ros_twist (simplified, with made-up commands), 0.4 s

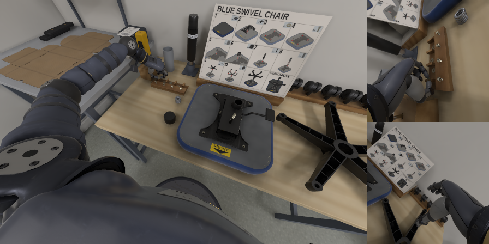R 510 -386 276, 33 12 -94, 88 32 35, 94, tips 15 -8 124, 21 101 125, 4 101 125, -13 102 122, -27 99 105. L 628 368 18, 20 11 -97, -46 89 1, 3, tips 18 -33 107, 19 -58 109, 6 -43 67, -10 -40 60, -21 -40 54. Base. Head 21 57. Camera 116 25 471, 51 20 -84, 36 -93 0

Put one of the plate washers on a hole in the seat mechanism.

right_twist: {linear: {x: 0.000, y: 0.000, z: 0.000}, angular: {x: 0.00, y: 0.00, z: 0.00}}
right_gripper: {position: 0.094}
right_thumb: {thumb_x: 0.000, thumb_y: 0.000, thumb_z: 0.000}
right_index: {index_x: 0.000, index_y: 0.000, index_z: 0.000}
right_middle: {middle_x: 0.000, middle_y: 0.000, middle_z: 0.000}
right_ring: {ring_x: 0.000, ring_y: 0.000, ring_z: 0.000}
right_little: {little_x: 0.000, little_y: 0.000, little_z: 0.000}
left_twist: {linear: {x: 0.000, y: -0.005, z: 0.025}, angular: {x: 0.00, y: 0.00, z: 0.02}}
left_gripper: {position: 0.000}
left_thumb: {thumb_x: 0.000, thumb_y: 0.000, thumb_z: 0.000}
left_index: {index_x: 0.000, index_y: 0.000, index_z: 0.000}
left_middle: {middle_x: 0.000, middle_y: -0.003, middle_z: 0.000}
left_ring: {ring_x: -0.002, ring_y: 0.000, ring_z: 0.001}
left_little: {little_x: -0.001, little_y: 0.001, little_z: 0.003}
cmd_vel: {linear: {x: 0.000, y: 0.000}, angular: {z: 0.000}}
head: {pan: 0.00, tilt: 0.00}
